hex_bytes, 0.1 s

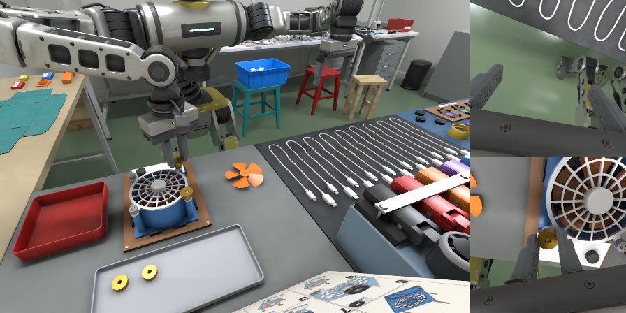R -134 326 422, 0 100 0, -73 -1 -69, 24. L 319 251 763, 0 100 0, -88 0 -47, 110. Base. Camera 1223, 0 60 80, 100 0 0

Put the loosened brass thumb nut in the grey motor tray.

8008017ED7FF8066A0FF6800800800800800800000800800800
